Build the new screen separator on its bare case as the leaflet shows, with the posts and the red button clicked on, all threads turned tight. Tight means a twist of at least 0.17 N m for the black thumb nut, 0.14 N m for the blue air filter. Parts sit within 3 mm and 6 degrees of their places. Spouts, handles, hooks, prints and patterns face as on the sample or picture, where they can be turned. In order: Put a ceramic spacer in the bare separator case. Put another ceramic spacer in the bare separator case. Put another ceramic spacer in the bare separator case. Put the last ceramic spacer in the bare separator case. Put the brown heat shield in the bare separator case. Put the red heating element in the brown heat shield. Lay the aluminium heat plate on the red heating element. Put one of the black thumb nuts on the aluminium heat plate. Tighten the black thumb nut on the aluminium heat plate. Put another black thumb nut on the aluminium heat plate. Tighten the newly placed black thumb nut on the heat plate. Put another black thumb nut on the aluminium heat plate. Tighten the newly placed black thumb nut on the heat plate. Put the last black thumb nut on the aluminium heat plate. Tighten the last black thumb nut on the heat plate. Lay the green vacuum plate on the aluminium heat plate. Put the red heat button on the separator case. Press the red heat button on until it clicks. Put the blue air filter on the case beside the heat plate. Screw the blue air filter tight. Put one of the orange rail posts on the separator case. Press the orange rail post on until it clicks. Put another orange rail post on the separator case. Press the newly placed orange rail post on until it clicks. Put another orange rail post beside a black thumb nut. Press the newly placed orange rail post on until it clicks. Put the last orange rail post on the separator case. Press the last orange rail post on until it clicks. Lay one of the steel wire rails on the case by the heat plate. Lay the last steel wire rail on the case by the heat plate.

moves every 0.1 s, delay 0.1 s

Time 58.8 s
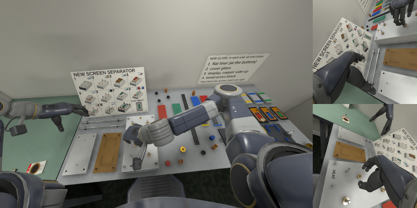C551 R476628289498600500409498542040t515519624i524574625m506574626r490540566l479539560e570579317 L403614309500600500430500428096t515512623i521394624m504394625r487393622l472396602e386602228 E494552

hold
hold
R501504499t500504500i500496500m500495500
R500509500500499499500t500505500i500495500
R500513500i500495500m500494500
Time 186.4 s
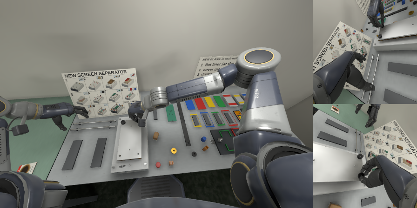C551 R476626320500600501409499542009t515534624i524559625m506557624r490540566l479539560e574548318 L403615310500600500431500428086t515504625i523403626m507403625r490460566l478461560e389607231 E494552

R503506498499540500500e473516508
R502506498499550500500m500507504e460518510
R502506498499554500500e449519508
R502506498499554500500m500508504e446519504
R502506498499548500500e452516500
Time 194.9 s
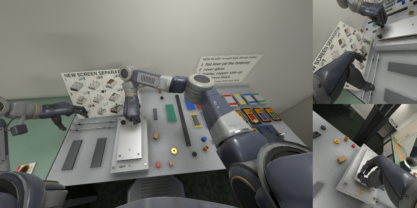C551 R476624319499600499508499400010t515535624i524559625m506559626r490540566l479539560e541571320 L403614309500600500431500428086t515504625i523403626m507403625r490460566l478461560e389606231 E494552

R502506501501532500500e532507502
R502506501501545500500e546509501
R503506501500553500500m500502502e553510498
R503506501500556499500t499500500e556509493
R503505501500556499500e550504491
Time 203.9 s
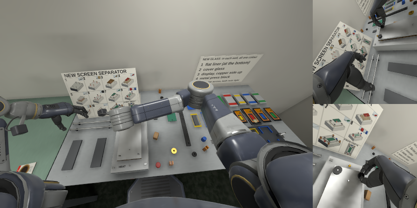C551 R476625319500600501520499598010t515534625i524559625m507560625r490540566l479539560e543577319 L403614310500600500431500428086t515504625i523403626m507403625r490460566l478461560e389606231 E494552

R502498499500472501500e528481505
R502499499500459500500
R502499499500450500500
R502499499500447500500
R502499500500447501500
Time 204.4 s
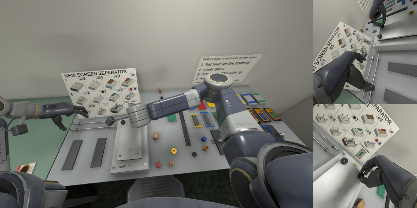C551 R476624319500600500463500593010t515534625i524559625m507559625r490540566l479539560e560569321 L403614310500600500431500428086t515504625i523403626m507403625r490460566l478461560e389606231 E494552

R501500499500452501500e540493490
R501499500500459501500
R501499500500463501500
R501499501500464501500
R501499501500465501500
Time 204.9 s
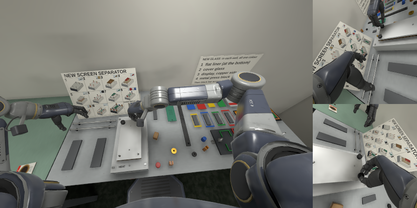C551 R476624319500600500406500534010t515534625i524559625m507559625r490540566l479539560e579566316 L403614310500600500431500428086t515504625i523403626m507403625r490460566l478461560e389606231 E494552

R500499500500465501500
R501499499500462500500e489512503
R501499499501459500500
R500499499501456501500e472511507
R500501499500451500500
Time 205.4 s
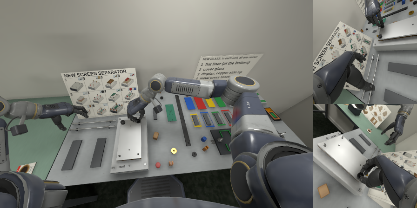C551 R476624320500600500406500465010t515534625i524559625m507559625r490540566l479539560e575571317 L403614309500600500431500428086t515504625i523403626m507403625r490460566l478461560e388606231 E494552

R500500499500447500500e450502509
R500500499500445500500
R500499499501447500500e445491503
R501499499501454500500
R501500500501464500500
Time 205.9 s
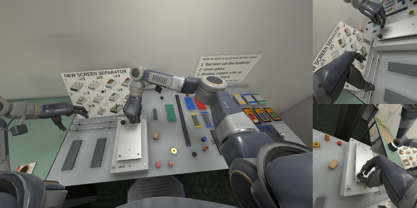C551 R476624319499600499476499403010t515534625i524559625m507559625r490540566l479539560e550571320 L403614309500600500431500428086t515504625i523403626m507403625r490460566l478461560e389606230 E494552

R502506499501480500500
R502510499501497500500
R502507500500516500500e514505501
R502504500500532500500e529505503
R502504501500544499500e543508501
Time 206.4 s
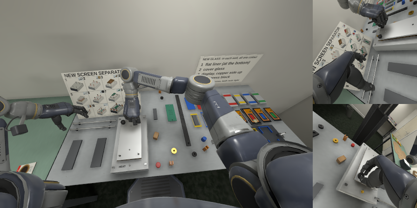C551 R476626319499600500500500400009t515534625i524559625m507558624r490540566l479539560e543571320 L403614310500600500431500428086t515504625i523403626m507403625r490460566l478461560e389606231 E494552

R502504501500552499500m500502502e553511497
R502504500500556500500e555508494
R502504500500556500500m499502502e553502491
R502504500500552500500e544492491
R502504499500549500500e531467495
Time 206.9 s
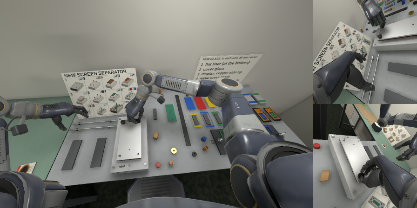C551 R475626320500600500420500440009t515534625i524559625m506558624r490540566l479539560e569574319 L403614310500600500431500428086t515504625i523403626m507403625r490460566l478461560e388606231 E494552

R502504499500541500500e516448498 Le499499500
R502504499499531500500t500501500m500504503e503445499
R502504499499526500500e493455499
R503504499499525500500m501504503e489463498
R503504499499525501500t501501499m501505503e484463497
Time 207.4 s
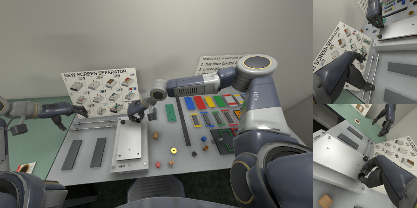C551 R476626320500600501400500505009t515534625i524559625m506557624r490540566l479539560e576550317 L403614310500600500431500428086t515504625i523403626m507403625r490460566l478461560e388606231 E494552

R503504498499525500500e482472497
R503504497499525500500t501501499
R503504497499525500500m500505503
R503504498499525500500t500500501
R502505498499533500500t500499501e481516508
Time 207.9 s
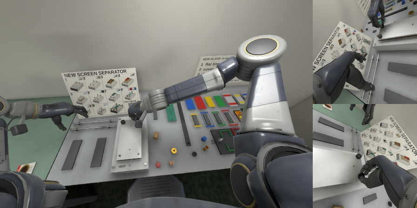C551 R476626320499600501413499549009t515535624i524559625m506559625r490540566l479539560e570540317 L403614310500600500431500428086t515504625i523403626m507403625r490460566l478461560e389606231 E494552

R502505498499546500500m500505503e466517510
R502505498499554500500e452520509
R501505498498556500500e448518506
R502505498498551500500e450517501
R503504497499543500500m500503502e459515498
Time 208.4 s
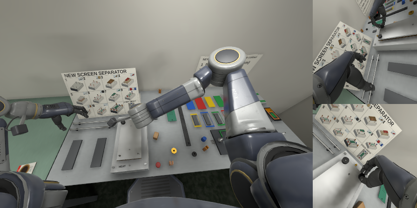C551 R475626320499600500478499597010t515535624i524559625m506561626r490540566l479539560e551549321 L403614310500600500431500428086t515504625i523403626m507403625r490460566l478461560e389606231 E494552

R502499497500528500500m500499500
R501494498500512500500m500496498
R501493498
R501495499m500497498
hold
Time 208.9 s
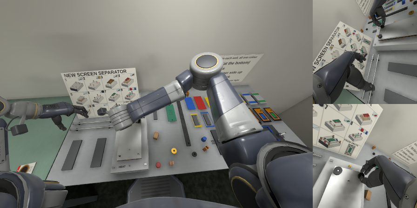C551 R476624319500600500521500598010t515535624i524559625m506560626r490540566l479539560e540552320 L403614310500600500431500428086t515504625i523403626m507403625r490460566l478461560e389606231 E494552

hold
R501500499500498500500t500499500i500501500m500501500
R501500499500486500500t500491500i500509500m500509500
R502499499500472500500t500489500i500510500m500510500e526490502
R502499499500460500500m500508500
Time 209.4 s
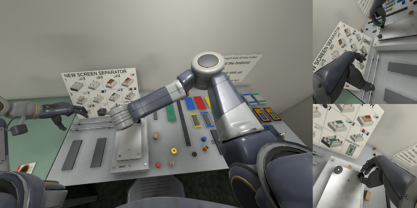C551 R476624319500600500512500599014t515532625i524562625m506562625r490540566l479539560e542551320 L403614310500600500431500428086t515504625i523403626m507403625r490460566l478461560e389606231 E494552

R502499499500453501500t500496500e549488499
R502500499500449501500
R502500499501450501500e547490492
R501499499501457501500
R501499499500465500500e519483492
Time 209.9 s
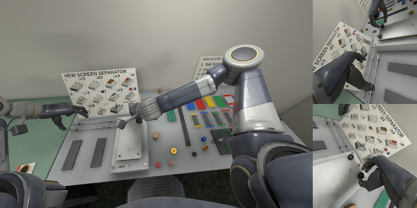C551 R476624319500600500432500574031t515524625i524569625m506570625r490540566l479539560e566545319 L403614310500600500431500428086t515504625i523403626m507403625r490460566l478461560e388606230 E494552

R501499500499469500500e509479492
R501499501500472501500
R501499501501474501500
R501499500501475500500e515530504
R501500499500475500500e519549505
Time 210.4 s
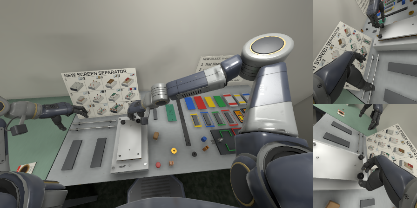C551 R476624319500600500404500529031t515524625i524569625m506570625r490540566l479539560e573539315 L403614310500600500431500428086t515504625i523403626m507403625r490460566l478461560e388606231 E494552

R501500499500472500500e512562504
R500499499500465500500e502570502
R501500499500460500500e489560501
R501501499500461501500
R501500499501466500500
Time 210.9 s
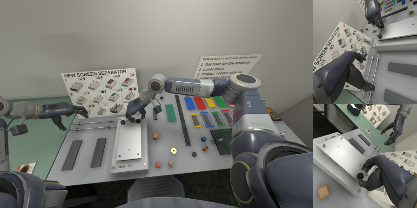C551 R476624319500600500406500466031t515524625i524569625m506570625r490540566l479539560e575570317 L403614309500600500431500428086t515504625i523403626m507403625r490460566l478461560e388606230 E494552

R501504499501478500500
R501508499
R502510499
R502510500
R501507500
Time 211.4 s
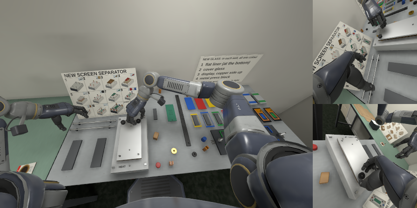C551 R476627319499600500422499437031t515524625i524569625m506570625r490540566l479539560e569576318 L403614309500600500431500428086t515504625i523403626m507403625r490460566l478461560e389606230 E494552

hold
hold
hold
Rt500505500i499497500m500496500
Rt500507500i499495500m500495500
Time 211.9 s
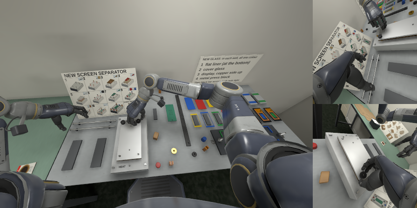C551 R476629319499600500422499437031t515524625i524569625m506570625r490540566l479539560e568577318 L403614309500600500431500428086t515504625i523403626m507403625r490460566l478461560e389606230 E494552

Ri500495500m500495500
Rt500505500i500495500m500495500
Rt500504499i500499500m500498499
Rt501512496i499496498m500496497r500500498l500500498
Rt502519493i499493497m499493496r500500497l501500497
R501499498500506500500t502520493i499492497m499492497r500500497e505495500
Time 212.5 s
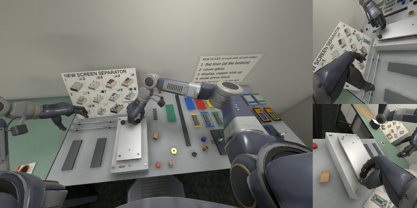C551 R476629319499600500422499437019t515530624i524564625m506563625r490540566l479539559e568577318 L403614309500600500431500428086t515504625i523403626m507403625r490460566l478461560e388606230 E494552

R501498498500512500500t502520493i499491497m500491497r500500497l501501497
R501498498500515500500r500500497
R501498498500517500500r500500497l500500498
R501498499500526500500t503517495i499494499m499492497r500500497l500500498
R501498499501535500500t504513496i499496499m499493497l500500498e519482497
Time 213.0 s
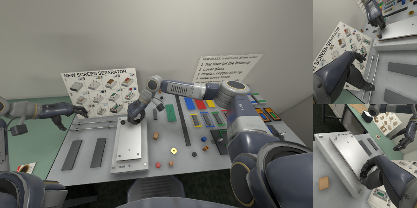C551 R476629319500600500411500455016t514531624i524562624m507564625r490540561l479540555e573575317 L403614309500600500431500428086t515504625i523403626m507403625r490460566l478461560e388606230 E494552

R501498499501538501500r500501497l500501498
R501499499500537501500l500501498e509488498
R501499499499536500500t504514496e504512497
R501499499499535500500t505515495i499494498m499490496r500501499l500501499e499523497
R501499500500534500500t506517494m499488495l500501499
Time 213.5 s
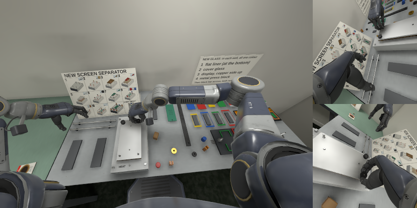C551 R476629319500600500402500520016t513532624i524562625m506565625r490541557l478541552e580571316 L403614310500600500431500428086t515504625i523403626m507403625r490460566l478461560e388606231 E494552

R501498500501524500500t507518494i498493498r500501499
Rr499501499
Rr499501499
Rt508518494i498492497
R501498500500501500500
R501498500500508501500
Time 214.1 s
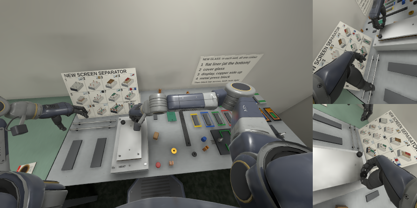C551 R476629319500600500414500551015t512533623i524562625m506564625r490542556l478542551e578576315 L403614310500600500431500428086t515504625i523403626m507403625r490460566l478461560e388606231 E494552

R501498500500517501500
R501498500500526500500e481507504
R501499500500532500500
R501499500500532500500t509518494r500501500
R502498500500527500500e472505504
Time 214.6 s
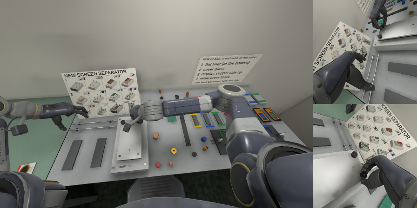C551 R476629319499600500437500578015t512533623i524561624m506564625r490542556l478542551e571580317 L403615310500600500431500428086t515504625i523403626m507403625r490460566l478461560e389606231 E494552

R502498500500518500500t511518494
hold
hold
Rt512519494
Rt511517495m500489496
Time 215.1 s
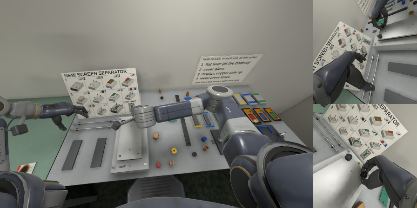C551 R476629319499600500459500591015t512533623i525561624m506564625r490543556l478542551e563582318 L403614310500600500431500428086t515504625i523403626m507403625r490460566l478461560e389606231 E494552

Rt505508498i499497499m500495498
Rt500499500i500501500m500501500
R503498500500498499500t500498500i500502500m500502500
R503498500500493499500t500497500i500503500m500503500
R502500499500490500500t500497500i500503500m500504500
R501501499500489500500t501495500i499504500r500499502l500499501
R501500498500486500500t503495500i499505500r500500504l501498505e514495499
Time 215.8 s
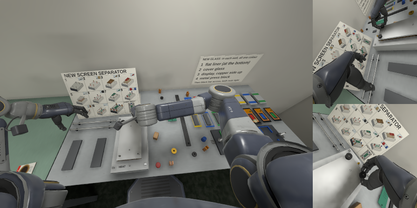C551 R476629319500600500452500588023t511529624i525565625m506568625r490543556l478542551e565581317 L403614310500600500431500428086t515504625i523403626m507403625r490460566l478461560e388606231 E494552

R501500498500482501500i499503500r500499504l500499504
R501499499500486501500i499501501r500498506l500499502
R501499500500494500500t501499501r500498505l501498503
Rr500499504
hold
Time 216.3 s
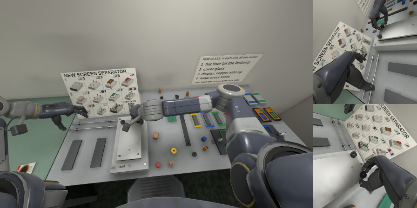C551 R476628319500600500433500574031t514524624i524569626m506570625r490540563l478539556e571579317 L403614310500600500431500428086t515504625i523403626m507403625r490460566l478461560e388606231 E494552

Rt501502500i500498500m500499500r500500502l500501503
Rt501506500i500494500m500495500l500501502
hold
Rt500506500i500495500m500495500
Rt500501500i500498500m501500500
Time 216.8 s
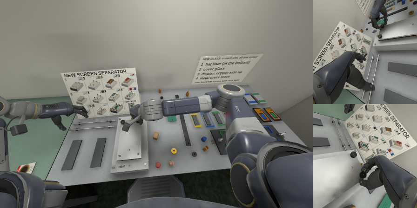C551 R476628319500600500433500575022t515528625i524565626m506566625r490540566l479539559e572579317 L403614310500600500431500428086t515504625i523403626m507403625r490460566l478461560e388606231 E494552

Rt500506498i499495498m500498499r500500499l500500499
Rt501512496i499493498m500495498r500500497l501500497
Rt501514495i499492497m499494497
Rt501514496i499491498m500493498r500500497l501501497
R501499499500506500500r500500497l501501497
R500500499500513500500r500500497
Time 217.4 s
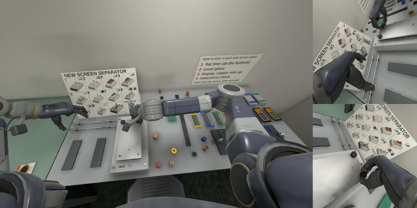C551 R476629319500600500433500575016t515532624i524563625m506564624r490540563l479539556e572579317 L403614309500600500431500428086t515504625i523403626m507403625r490460566l478461560e388606231 E494552

R500500498500520500500i498491497r500500497l500500498e480505503
R501500499500526500500
R501501499500529500500t505513496i498492497r500501497l500500498e470506503
R501500499500529500500t507514496m499493497l500501498
R501500499500529500500t509515495i498492497r500501498
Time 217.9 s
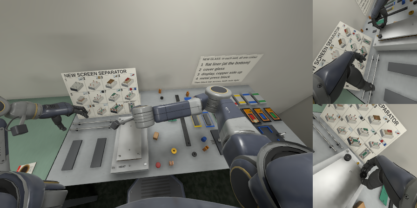C551 R476629319499600500467500595016t511532624i524562625m507564625r490540559l479540553e560582318 L403614310500600500431500428086t515504625i523403626m507403625r490460566l478461560e389606231 E494552

R501500499500529500500t511517495i498491497m499491496r500501498
R500500498500526500500t512518494l500501499e472503498
R500500499500522500500t513519494i498490497r500501499e475492500
R501499499500514499500r499501499e485489502
Rm500490496
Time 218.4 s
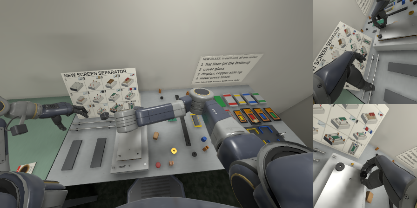C551 R476629319499600500512500599015t513533623i524562625m506564625r490542556l478541551e545584317 L403614310500600500431500428086t515504625i523403626m507403625r490460566l478461560e388606231 E494552

Rt509518494
hold
Rt509516495i497491497m500491496r500501500
Rt504507498i499496499m500496499
Rt500499500i500501500m500501500r500499500e500494502
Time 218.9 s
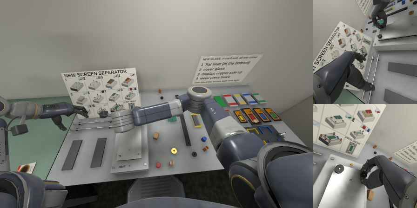C551 R476629319500600500520500598015t513533624i525561625m506564625r490543556l478542551e544583317 L403614309500600500431500428086t515504625i523403626m507403625r490460566l478461560e389606230 E494552

R502495499t500498500i500502500m500502500r500499500e498488503
R502491499t500497500i500503500m500503500e498487503
R501489499t500497500i500503500m500503500e498486503
R501489499t501495500i499505500m500503500r500499502l500499501e499486503
R501492499t502495500r500499506l501498505e499490502
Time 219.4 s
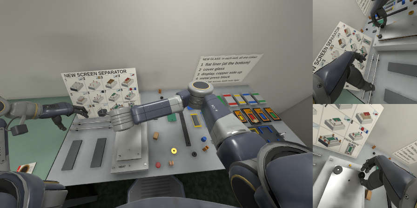C551 R476626319500600500521500598023t513529624i525566625m506568625r490542556l478542551e543577319 L403614310500600500431500428086t515504625i523403626m507403625r490460566l478461560e388606231 E494552

R501496499r500499506l500499504
Rt501498501r500499503l500499503
Rr500500502l500500502
Rt501498500i500502500m500502500r500500502
R502499502t501493500i500507500m500507500l501500502
R504498505500498500500r500500502e506492502
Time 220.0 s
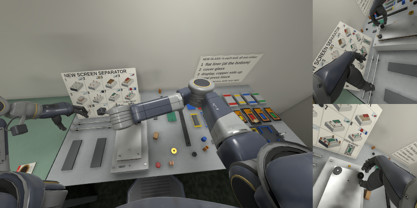C551 R476624319500600500521500598031t515524624i524570625m506570625r490541563l478540556e543575319 L403614310500600500431500428086t515504625i523403626m507403625r490460566l478461560e388606231 E494552

R509498513500495500500r500500502l500500502e515482504
R514499521500492501500l500500502e528483504
R519502531500489501500r500500501e540489502
R523506538500486500500e547500498
R525510542500484500500e549508493
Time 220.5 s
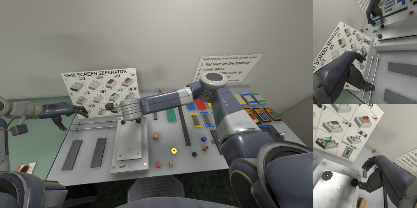C551 R480624326499600500512500599044t515517624i524576625m506576625r490541565l478539559e555568321 L403614310500600500431500428086t515504625i523403626m507403625r490460566l478461560e389606231 E494552

R525513542500484500500e546506491
R525514541501484500500e539501490
R524513540501485501500e534502489
R524513541501485501500e529502489
R525515542500484500500
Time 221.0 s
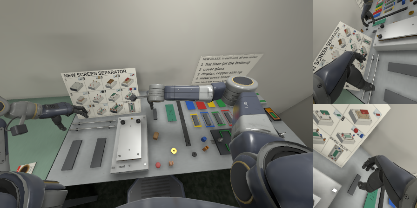C551 R494631352500600500479500598044t515517624i524576625m506576625r490541566l478539559e578570316 L403614309500600500431500428086t515504625i523403626m507403625r490460566l478461560e388606230 E494552

R525514542500484500500
R525514542500484501500
R523515539501485501500e506505496
R521515535501487500500
R516514527501490500500
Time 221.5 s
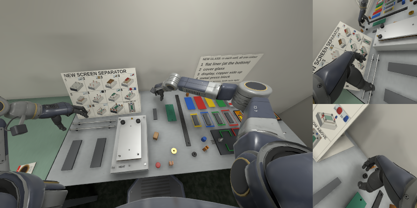C551 R507639375500600499452500588044t515517624i524576625m506576625r490541566l478539559e586572312 L403614309500600500431500428086t515504625i523403626m507403625r490460566l478461560e388606230 E494552

R510513518501493501500
R506510509501496500500
R503505502
R500502499
R500501499500500500500
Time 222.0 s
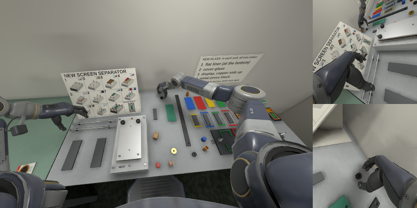C551 R512646384500600500442500582044t515517624i524576625m506576625r490541566l478539559e585577312 L403614309500600500431500428086t515504625i523403626m507403625r490460566l478461560e388606230 E494552

hold
R501499499
hold
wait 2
R500498499
hold
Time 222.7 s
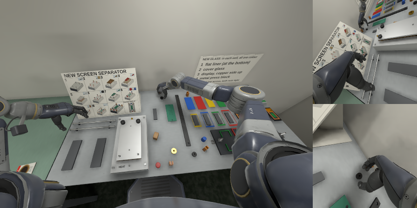C551 R512646384500600500442500582044t515517624i524576625m506576625r490541566l478539559e585577312 L403614309500600500431500428086t515504625i523403626m507403625r490460566l478461560e388606230 E494552

hold
R501503499t500502500i499498500m500499500
R501508499t500505500i499495500m500495500
R500514498t500505500i500495500
R500516498t500505500i500495500m500495500e496506500
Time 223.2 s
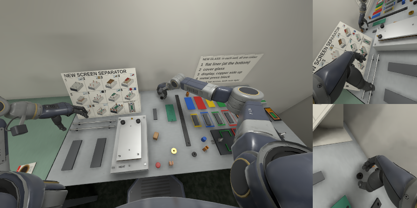C551 R512648384500600500442500582038t515520624i523573625m506573625r490541566l478539559e584578312 L403614309500600500431500428086t515504625i523403626m507403625r490460566l478461560e388606230 E494552

R500513498t500504500i500495500m500495500
R500507499t500504500i500495500m500495500
R501503499500499500500t500504500i500495500m500495500
Rt500504500i500495500m500495500
Rt500505500i500495500m500495500
